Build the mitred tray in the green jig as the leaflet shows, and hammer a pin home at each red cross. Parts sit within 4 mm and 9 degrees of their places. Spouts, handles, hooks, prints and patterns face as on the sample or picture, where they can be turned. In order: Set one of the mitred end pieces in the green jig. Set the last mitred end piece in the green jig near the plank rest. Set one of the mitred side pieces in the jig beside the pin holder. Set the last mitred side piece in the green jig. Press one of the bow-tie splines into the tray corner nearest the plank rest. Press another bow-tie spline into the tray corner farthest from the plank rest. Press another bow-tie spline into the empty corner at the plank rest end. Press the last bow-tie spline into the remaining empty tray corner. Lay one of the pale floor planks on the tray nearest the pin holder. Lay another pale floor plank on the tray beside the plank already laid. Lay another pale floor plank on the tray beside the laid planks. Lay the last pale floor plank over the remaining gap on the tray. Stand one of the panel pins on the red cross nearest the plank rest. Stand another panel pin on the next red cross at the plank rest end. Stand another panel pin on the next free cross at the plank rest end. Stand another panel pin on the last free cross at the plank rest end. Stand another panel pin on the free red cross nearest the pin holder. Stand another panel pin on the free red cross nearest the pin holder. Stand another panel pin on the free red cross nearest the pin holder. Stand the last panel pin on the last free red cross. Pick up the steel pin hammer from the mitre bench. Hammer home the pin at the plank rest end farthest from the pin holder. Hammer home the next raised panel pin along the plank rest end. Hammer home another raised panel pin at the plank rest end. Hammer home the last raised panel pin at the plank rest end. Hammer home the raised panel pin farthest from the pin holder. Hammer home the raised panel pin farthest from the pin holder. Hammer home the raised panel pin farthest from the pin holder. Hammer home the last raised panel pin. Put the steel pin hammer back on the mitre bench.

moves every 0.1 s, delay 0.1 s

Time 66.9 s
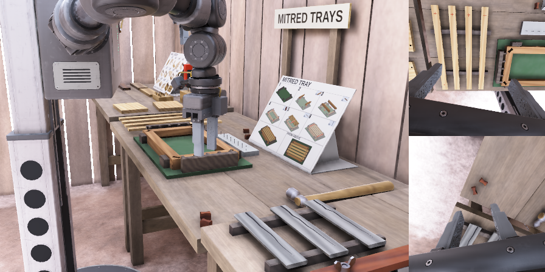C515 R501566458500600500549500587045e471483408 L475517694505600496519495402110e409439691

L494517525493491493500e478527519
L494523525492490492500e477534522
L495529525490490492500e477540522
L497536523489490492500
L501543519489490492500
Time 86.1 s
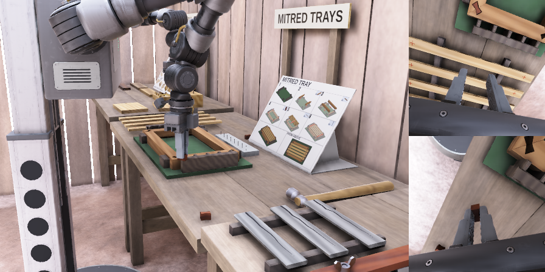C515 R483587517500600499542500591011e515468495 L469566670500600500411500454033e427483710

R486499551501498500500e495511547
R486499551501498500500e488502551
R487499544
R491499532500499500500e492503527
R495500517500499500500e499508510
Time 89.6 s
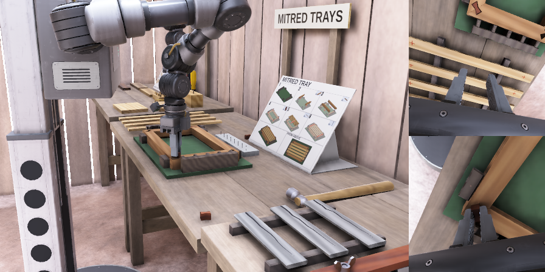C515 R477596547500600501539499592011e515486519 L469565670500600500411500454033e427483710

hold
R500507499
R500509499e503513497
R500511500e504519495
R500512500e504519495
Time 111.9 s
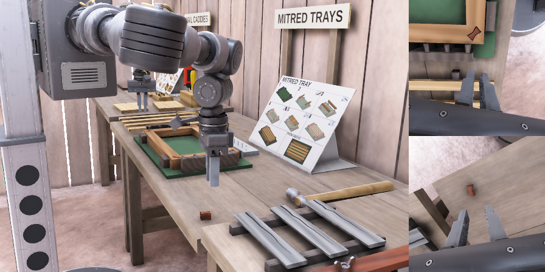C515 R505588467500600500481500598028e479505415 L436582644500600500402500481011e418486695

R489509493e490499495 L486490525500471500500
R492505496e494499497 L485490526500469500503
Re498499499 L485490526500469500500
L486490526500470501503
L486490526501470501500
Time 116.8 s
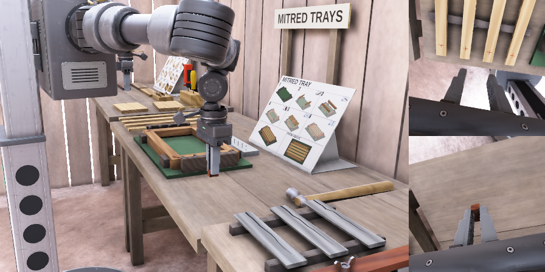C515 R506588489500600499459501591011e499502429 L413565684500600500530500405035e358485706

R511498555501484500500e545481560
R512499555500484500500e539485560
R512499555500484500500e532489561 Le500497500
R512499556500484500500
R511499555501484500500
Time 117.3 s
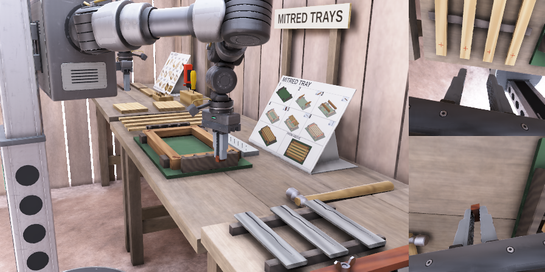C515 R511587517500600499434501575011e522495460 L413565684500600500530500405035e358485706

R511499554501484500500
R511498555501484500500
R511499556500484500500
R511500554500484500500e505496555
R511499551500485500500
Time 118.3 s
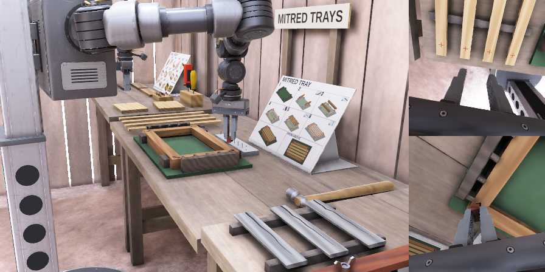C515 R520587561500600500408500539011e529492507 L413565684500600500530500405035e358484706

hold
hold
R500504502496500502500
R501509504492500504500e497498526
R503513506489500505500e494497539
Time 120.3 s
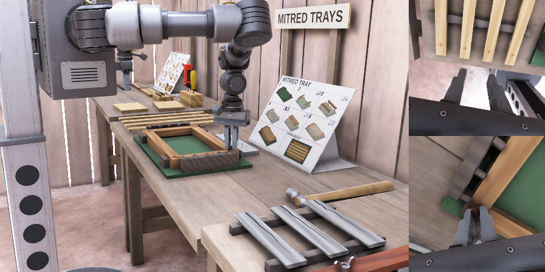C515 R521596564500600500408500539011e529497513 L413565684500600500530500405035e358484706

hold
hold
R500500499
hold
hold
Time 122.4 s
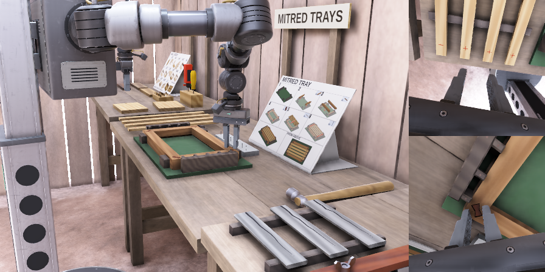C515 R521594564500600500408500539019e529496511 L413565684500600500530500405035e359484706

hold
hold
R500500499500500500480
hold
hold
hold
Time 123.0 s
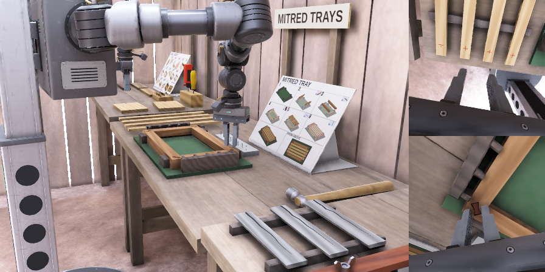C515 R521593564500600500408500539010e529495511 L413565684500600500530500405035e358484706

R500501500
R500505500
R501510500
R501512500
R500512501
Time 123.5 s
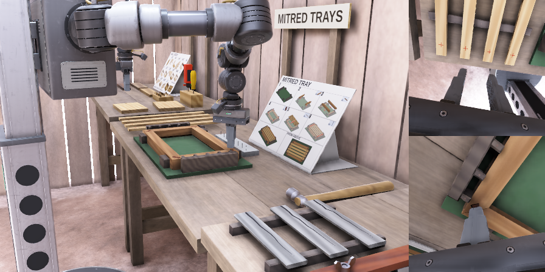C515 R521595564500600500408500539000e529496512 L412565684500600500530500405035e358484706

R500512501
R500512500
R500516500
R500519500
hold
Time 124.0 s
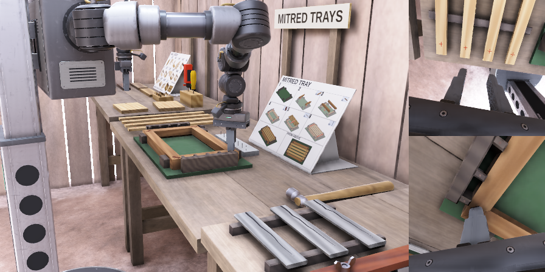C515 R521597564501600500408500539000e529499512 L412565684500600500530500405035e359484706

R500520500
hold
hold
R500509500 L512501509
R500498499500500500510 L521503518500499501503
R499480494500498500507 L530505529500498501500
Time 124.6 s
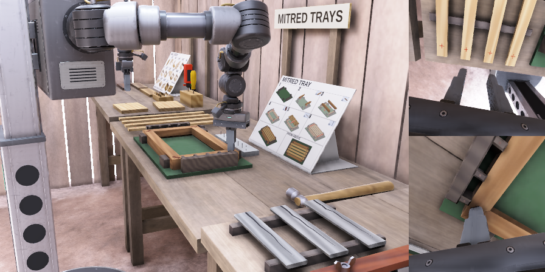C515 R521597564500600500408500539000e529499512 L414566686500600500531500405035e359484706

R498463487500496500509 L534506535500498500500
R496461472500491500500 L536506537500498499500
R495471460500487500509 L537506538e533495499
R497480452500485500500 L540507539501498499500e536496498
R497485450500485500505 L540507539501498500504e539499497
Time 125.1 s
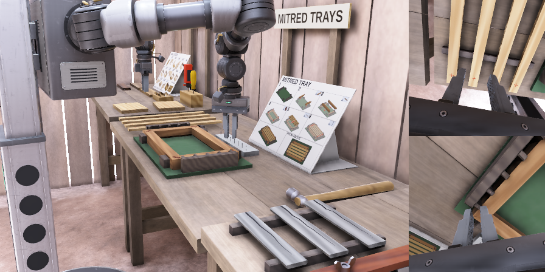C515 R520583552501600500403501525013e529489500 L432569704499600499534499406038e373483707

R496485448499484500500 L540508540501498500500e543499495
R495485449499484501504 L539508540501498499500
R495484450499484501500 L538507539501498499500
R495484449500485500505e480491446 L536507537
R496485449500485500500e477494445 L530505530501499500500
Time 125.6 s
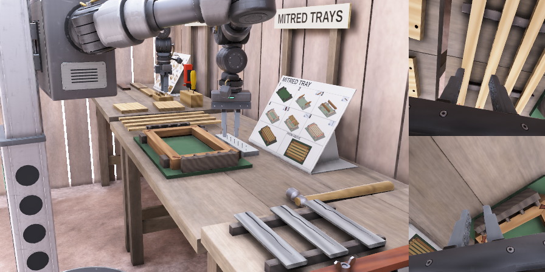C515 R518575526501600500400501497027e525484473 L452573724500600499537499407042e395483704

R496485450499485500505 L520503520501499500503
R495485450499484500500e471501450 L511502511
R495485453499485500500e469499454 L504502505
R496488464500489501500e473502463
R498492475499493501500 L500500501
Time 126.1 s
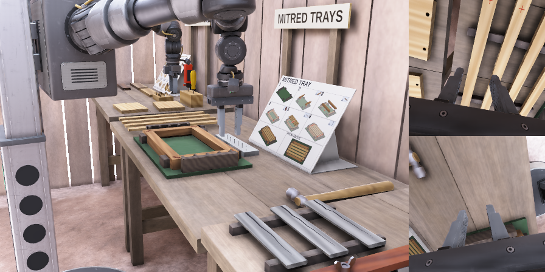C515 R516567501501600501404501471032e511482445 L459574732499600500538500408045e410487699

R500497487499496500500
R501499494
hold
hold
hold
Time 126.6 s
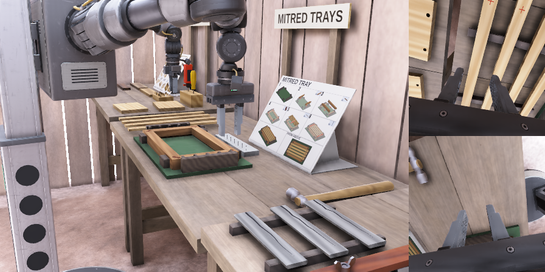C515 R516566495500600500406501466032e505484438 L459574732500600500538500407045e410487699

L496507498
R500500500 L492517496
L485528494
R499499500500499500500 L481535493
L479540492500500499500
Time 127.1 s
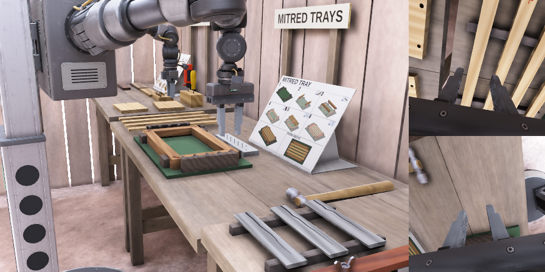C515 R516566495500600500406500466032e505484438 L455582730499600500538500407045e407490701

R500500500500500500500 L479540491
L483534492
L488529495
L495522497
L498517499
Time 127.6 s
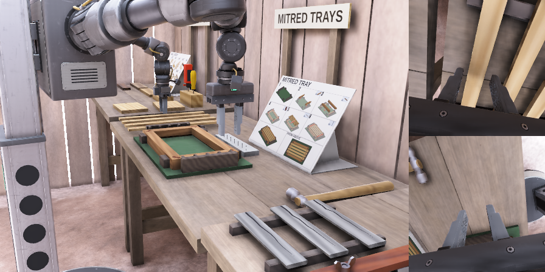C515 R516565495500600500406500466032e505484438 L447600727500600500538500407045e398500705

L500510500
hold
hold
L500499500500500500474
hold
L500500500
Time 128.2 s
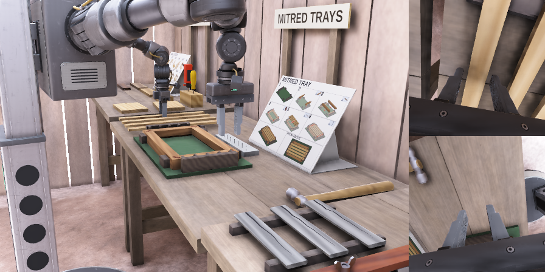C515 R516565495500600500406500466032e505484438 L447604727500600500538500407045e398503705

hold
hold
hold
L500488500
L501475497
L506465486500505500500
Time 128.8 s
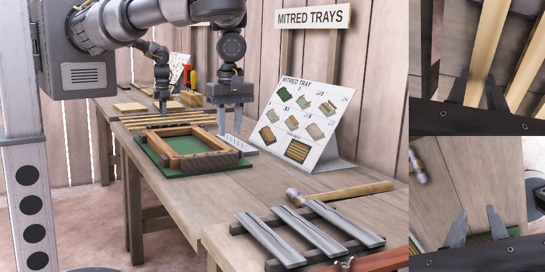C515 R516566495500600500406500466032e505484438 L447602727500600500538500407029e398502705

L510467471500510500500
L516478458500515500500
L520491450500518500500
L522498446499520500500
L521499446499520500500e525495491
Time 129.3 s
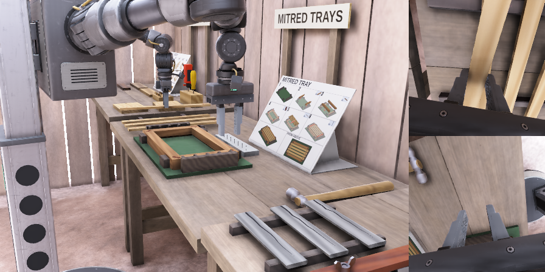C515 R516565495500600500406500466032e505484438 L453589711501600501519501402029e398494705

L521499445500520500500e527494490
L521499446500519500500e531495487
L521499445500520500500
L522499445499520500500
L521499446499520500500
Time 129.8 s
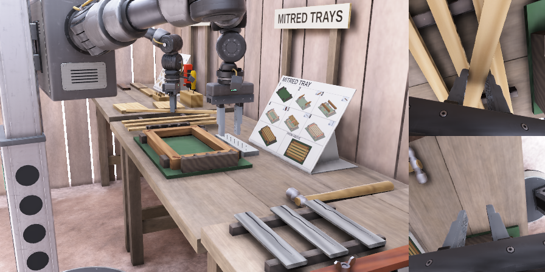C515 R516566495500600500406500466032e505484438 L464589683501600501484501401029e412492699

L521500446500519500500
L522499445500520500500e539498474
L521499446500519500500e540497469
L521499446500519500500e537497469
L521499446500520500500e536499466
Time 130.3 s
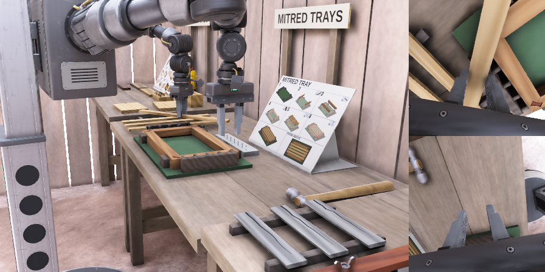C515 R516565495500600500406500466032e505484438 L476589655500600500451500413029e432491687

L521498446499520500500e534499464
L521499446500519500500e533498461
L521499446500519500500
L521499447500519500500
L521499447500520500500
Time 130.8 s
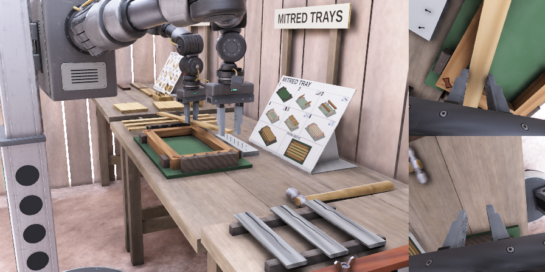C515 R516566495500600500406500466032e505484438 L487588627500600500424500435029e450491667

L520499450500519499500
L516499460500514499500
L510499473499509499500
L505500485499505500500e505496486
L503500494500503500500e503497491
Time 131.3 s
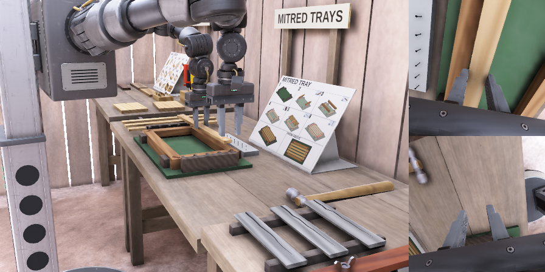C515 R516566495500600500406500466032e505484438 L496588605500600500409501459029e460492647

hold
L500500499
hold
hold
L498508501501500501500
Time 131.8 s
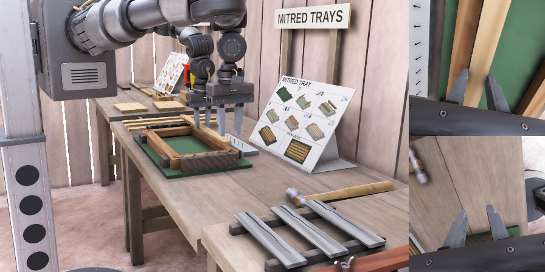C515 R516566495500600500406500466032e505484438 L497588603500600500408500462029e461491645

L498516502
L499518501501501501500
L500513500
L500509498500500500500
L500506499499500499500
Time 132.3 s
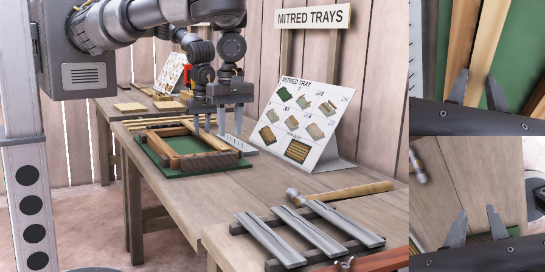C515 R516566495500600500406500466032e505484438 L496594603499600501407500462029e462496643

L501504500498500499500
L501504501
hold
L500501500
hold
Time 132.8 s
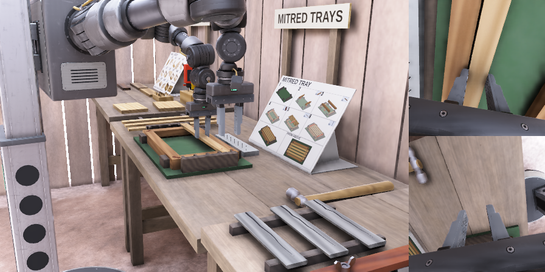C515 R516565495500600500406500466032e505484438 L497597603500600500407500462029e462498644

hold
L500501500500500500510
L500501500500500500508
hold
hold
hold
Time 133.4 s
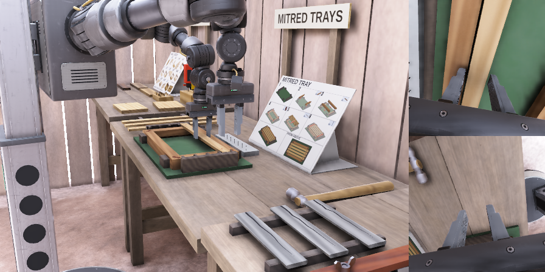C515 R516566495500600500406500466032e505484438 L497597603500600500407500462037e462498644

hold
L499499500
L499494500
L500488500
L499478501500501500500
L497471505500503500500
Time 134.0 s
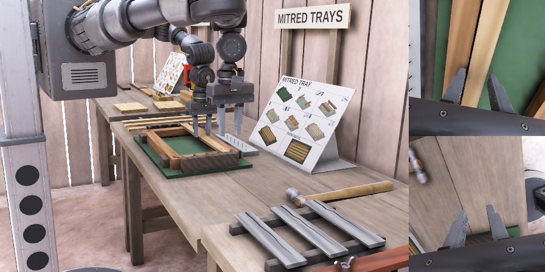C515 R516566495500600500406500466032e505484438 L497595603500600500407500462037e462496645

L489472520500510500500e489473522
L480479536500518500503e482474535
L474487547500524500500e477479542
L472492550500526500500e473482544
L471494551500526501500
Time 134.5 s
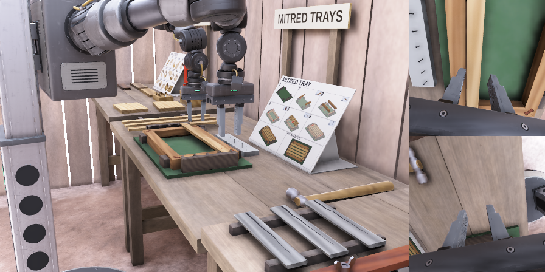C515 R516566495500600500406500466032e505484438 L490583615500600500401500484040e455485657

L472494549500526501500
L472494549500526500500
L472494550500526500500
L472493550500526500500e462488534
L472494550500526500503e461488531
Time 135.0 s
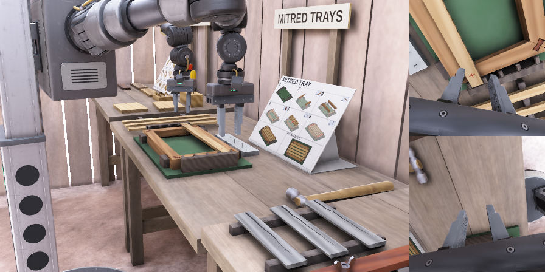C515 R516566495500600500406500466032e505484438 L475580641500600500405500530040e438478678

L472494549500526500500e458496532
L472494550500526500500e455504532
L472494550500526500500e453503529
L472494550500527500500e453507526
L473494548501526500500e455506522
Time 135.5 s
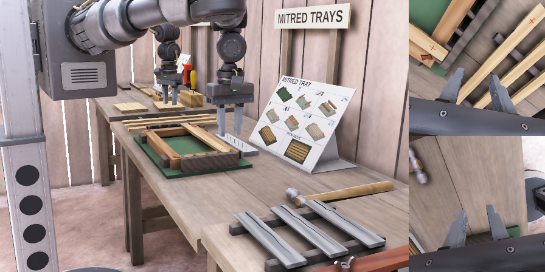C515 R516566495500600500406500466032e505484438 L460577667500600499428501570043e415476695

L474494545501524500500
L480495537501520500500
L486497526500514501500
L493498513500508500500
L497499506
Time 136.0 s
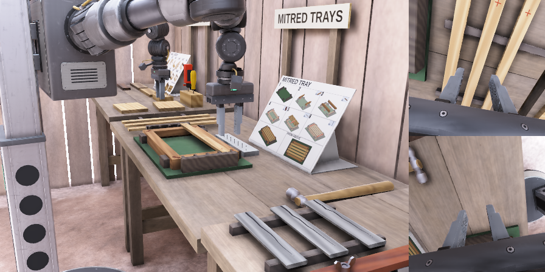C515 R516565495500600500406500466032e505484438 L448574687500600499459500591043e396478703

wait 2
L500500500
hold
L500501500
L504508502
L508516503e509516501
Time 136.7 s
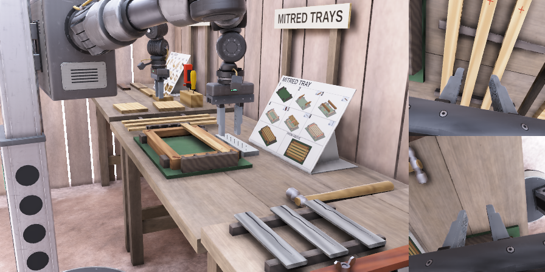C515 R516566495500600500406500466032e505484438 L448574689500600500462500592043e394478703

L514527505500501501500e517523500
L518536507
L521540508
L520540508
L516534506
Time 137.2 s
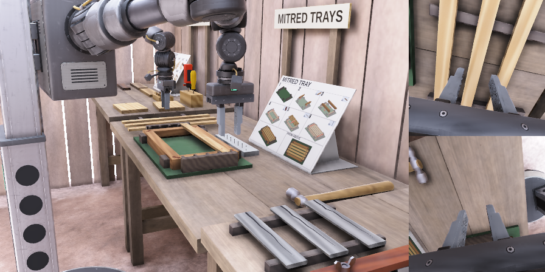C515 R516566495500600500406500466032e505484438 L455589692499600499462500593043e404489702

L511529504
L506522502
L502517501
L501509501
L500503500
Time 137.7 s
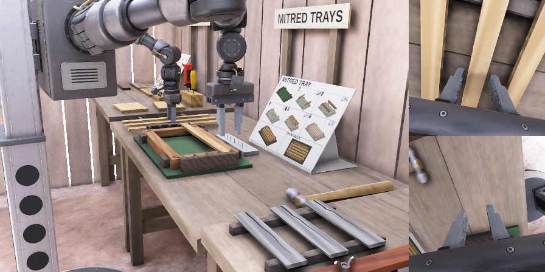C515 R516566495500600500406500466032e505484438 L460603694499600500462500593043e411498700

hold
L499500500501500500475
hold
L500500500500500500500
hold
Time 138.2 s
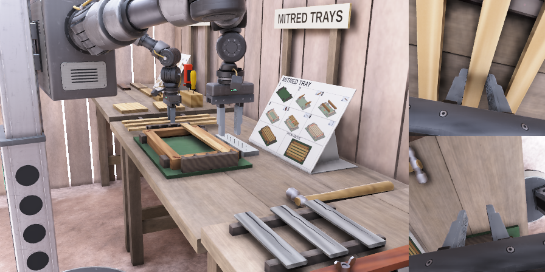C515 R516566495500600500406500466032e505484438 L460604694499600501462499593030e411499700

hold
hold
L500487500
L501474497500498500500
L504466485500493500500e501477498
L507467470500486500500
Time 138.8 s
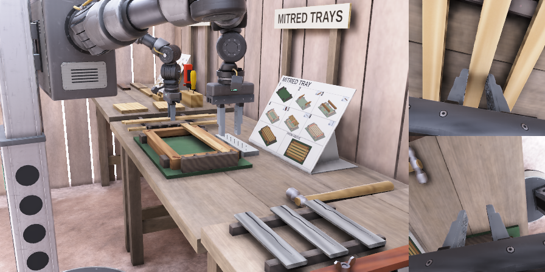C515 R516566496500600500406500466032e505484438 L460599693500600500462500592029e410496700

L512477456500480500500
L514490448500475500500
L515499444500473501500
L515500444500473501500
L515500443500473500500e535504478
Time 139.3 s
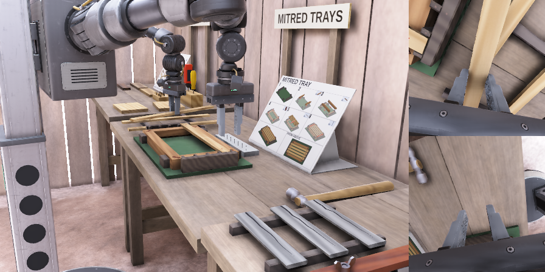C515 R516566495500600500406500466032e505484438 L466589672500600501431499573029e419492696

L515499443500473500500e535503476
L515499442500473500500e537505471
L515499443500473500500e536505469
L515500444500473500500
L515499444499473500500e534500462
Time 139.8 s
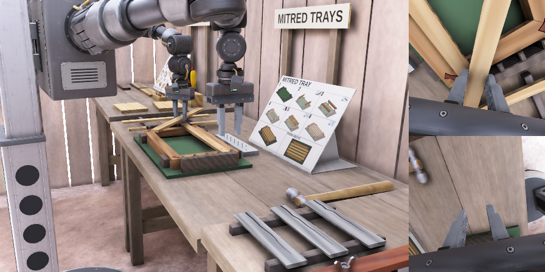C515 R516566495500600500406500466032e505484438 L474589642499600501405499533029e438494682

L515499443499473500500e534496456
L515498444500473500500e531499456
L515499444500473500500e529499452
L514499448500475499500e524496455
L511499459500480499500e518497461
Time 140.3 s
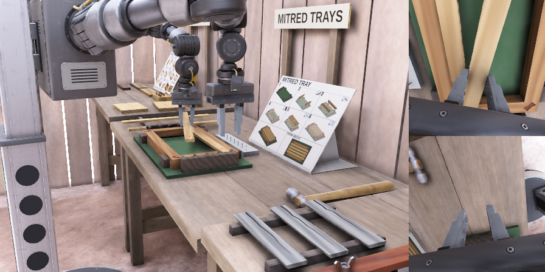C515 R516566495500600500406500466032e505484438 L483589613499600500401499485029e455494660

L507499471500486500500
L504499484499491500500
L501500493
L501500499
L500500500500500500500
